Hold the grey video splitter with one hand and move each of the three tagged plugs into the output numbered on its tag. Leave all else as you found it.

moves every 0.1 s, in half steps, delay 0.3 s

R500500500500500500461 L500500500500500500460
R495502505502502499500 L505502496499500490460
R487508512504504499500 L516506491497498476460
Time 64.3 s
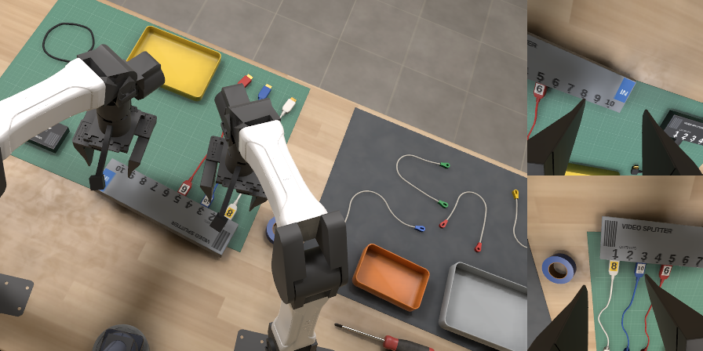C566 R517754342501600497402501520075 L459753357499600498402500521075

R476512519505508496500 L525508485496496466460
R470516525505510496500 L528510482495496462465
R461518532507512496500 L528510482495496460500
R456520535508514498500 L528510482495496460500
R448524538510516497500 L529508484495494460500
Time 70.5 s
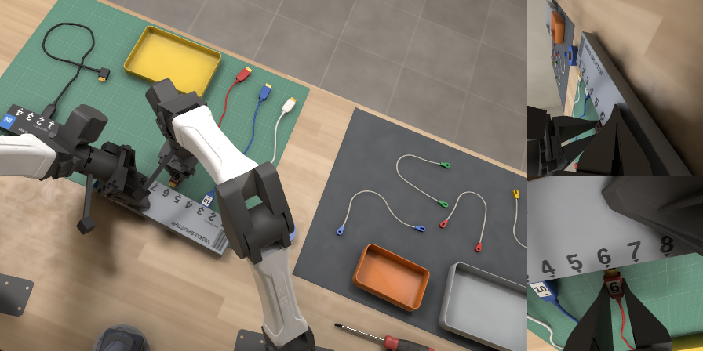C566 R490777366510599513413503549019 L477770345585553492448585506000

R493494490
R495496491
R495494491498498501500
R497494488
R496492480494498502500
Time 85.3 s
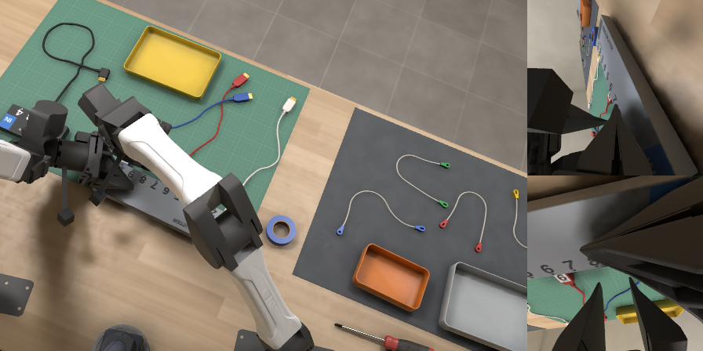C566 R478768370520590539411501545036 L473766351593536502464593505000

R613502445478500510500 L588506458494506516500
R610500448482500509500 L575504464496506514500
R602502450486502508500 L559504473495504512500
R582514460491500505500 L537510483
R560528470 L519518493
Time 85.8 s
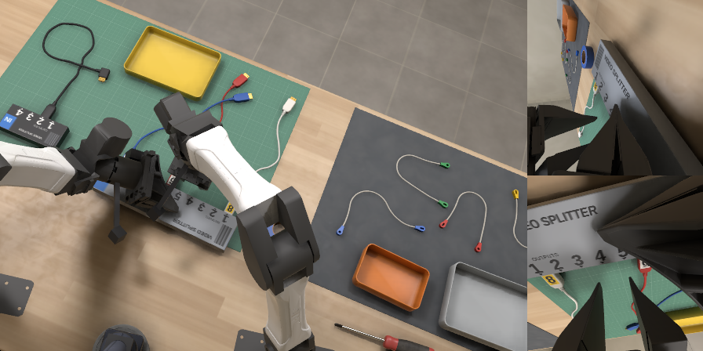C566 R504769357514596523411502546036 L496767341588548496452588503000

R535538484498500501500 L503524497499500504500
R514538492498500499500 L496526499498498509500
R503526497498500501500 L484542496496496516500
L476558495494494523500
L474562495
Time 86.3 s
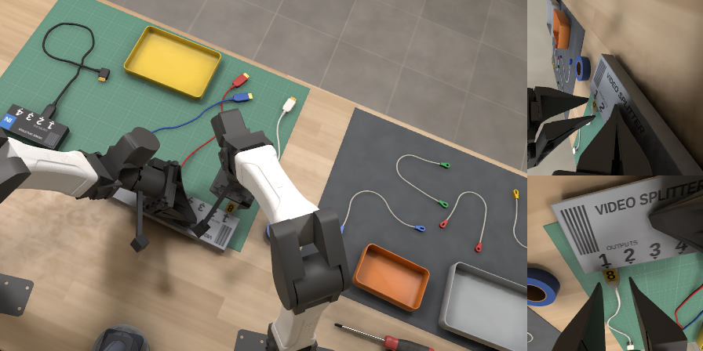C566 R519775350512598517411503546036 L502769338585552494449586503000

hold
hold
R499508496498498499500
R498512494499496496464
L473562493495494524500
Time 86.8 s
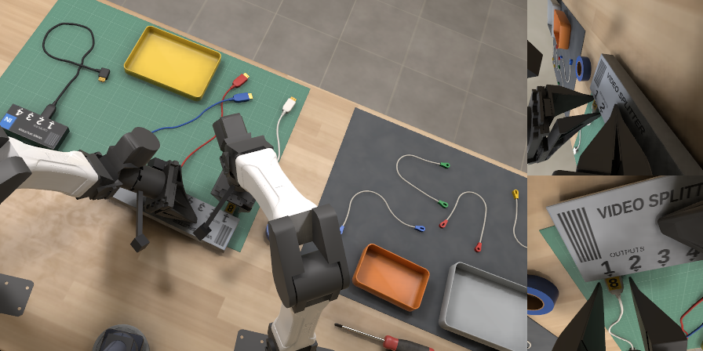C566 R519776350512598517412502547036 L502769338586551494449586503000

R499508496
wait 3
R508492541518502497500 L420624460481496555500
R514480585538508495500 L365682428468498586500
R519464626556512492500 L308724395455500613500
R531444668576518489500 L260752365447502636500
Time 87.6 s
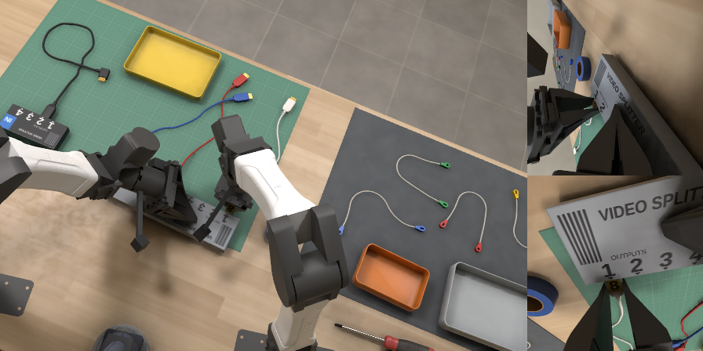C566 R519777350513598518411503546019 L502769337586551494449586503000

R548406726603528483500 L245754357445502641500
R562378767623536479500 L247748358
R551402729603528483500 L300712397458496614500
R523438654569516493500 L362670440470492584500
R487494485495496504500 L420612475484490552500
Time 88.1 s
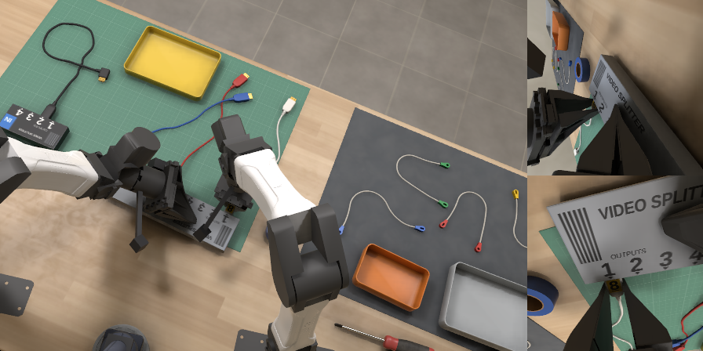C566 R521776354516596523412503548019 L500772335583555490445584503000

R476526407460486507500 L466564499493490527500
R481524418466490506500 L475554499494490523500
R489514453482494503500 L474558495494492523500
hold
hold
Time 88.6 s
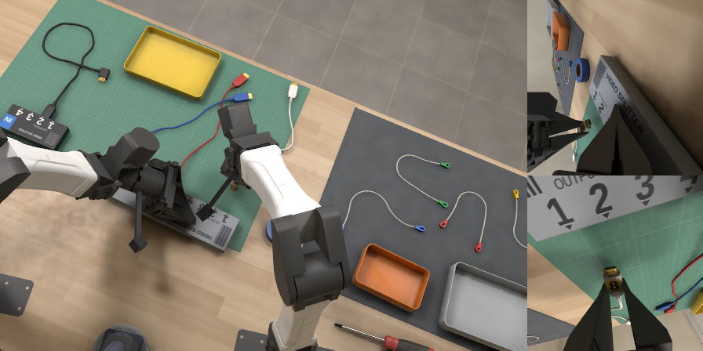C566 R521775360515594531413498549019 L501769337585552493448586503000

hold
R483498505 L483514505497496511500
R465494514498498499500 L487478512500498500500
R444486529496498499500 L471476516502498499500
R432482540496500501500 L448490523
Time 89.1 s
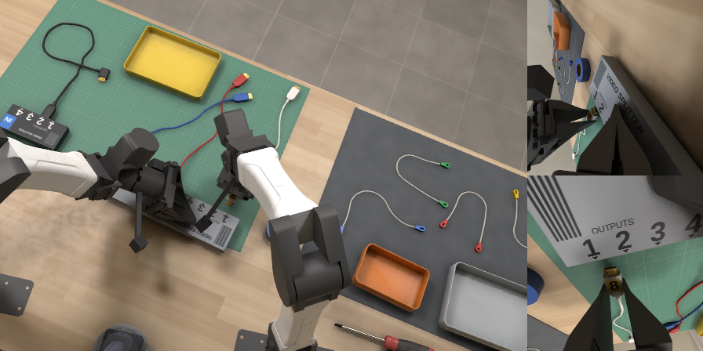C566 R520776357515595527412500548019 L501769337586551493449586503000

R421480545496500501500 L426502532
R417482545496500501500 L415502537
R408488543494498502500 L407500539
R405496540494498502500 L405502538
R406502535494498502500 L413502537501500502500
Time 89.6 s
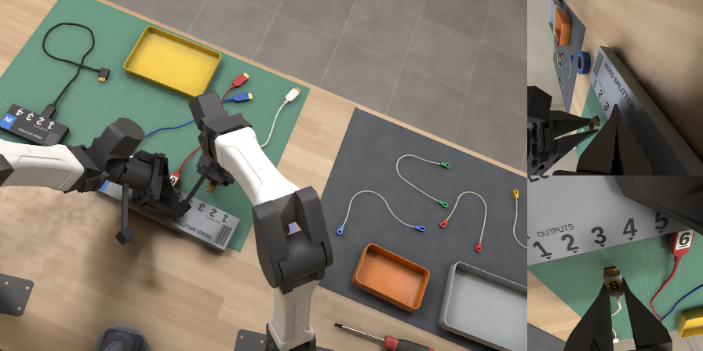C566 R506772365514596525412501547019 L491767343586551495449586503000

R415506531 L424500534502500501500
R427516523496498501500 L436502531
R439526513 L449504525500500500500
R454532507496500499500 L471510515
R467530501 L488518501498500501500
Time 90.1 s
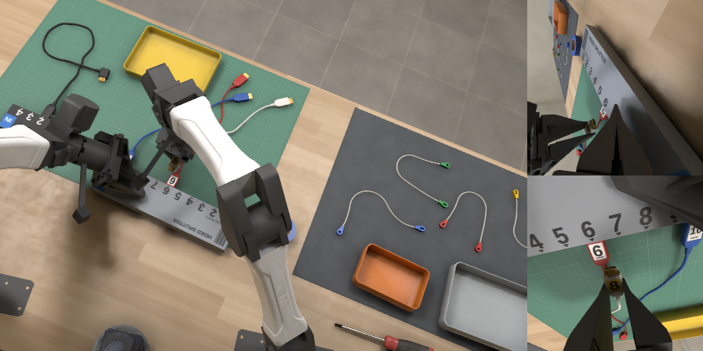C566 R486771374512597522411501546019 L471768352585552495448585504000

R479524493 L493522498497500503500
R487516485498500501500 L491524496496498507500
R490502488501500502500 L490528495497498511500
R492486494505500503500 L484534494496496516500
L482536495496494516500
